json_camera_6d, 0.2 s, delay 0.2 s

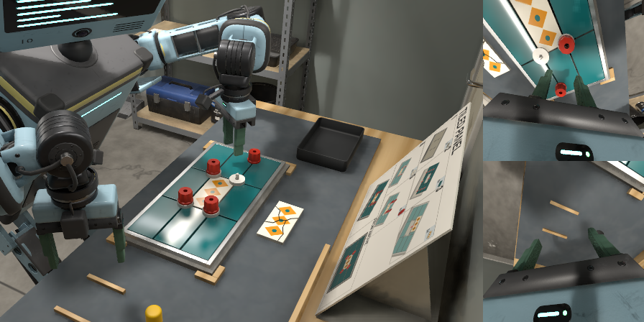R -242 150 739, -3 83 55, 99 -6 15, 90. L -19 -38 1078, -4 83 55, -45 -51 73, 43. Base. Camera 666, 4 -83 -55
{"right": {"position": [-0.242, 0.150, 0.739], "rotation": [-0.164, -0.551, 0.818, 0.986, -0.064, 0.154], "gripper": 0.090}, "left": {"position": [-0.019, -0.038, 1.078], "rotation": [-0.894, 0.218, -0.391, -0.446, -0.511, 0.735], "gripper": 0.043}, "base": [0.000, 0.000, 0.000]}

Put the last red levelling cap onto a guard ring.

{"right": {"position": [-0.242, 0.149, 0.739], "rotation": [-0.164, -0.551, 0.818, 0.986, -0.064, 0.155], "gripper": 0.090}, "left": {"position": [0.001, -0.043, 1.091], "rotation": [-0.268, 0.525, -0.808, -0.963, -0.177, 0.205], "gripper": 0.043}, "base": [0.000, 0.000, 0.000]}
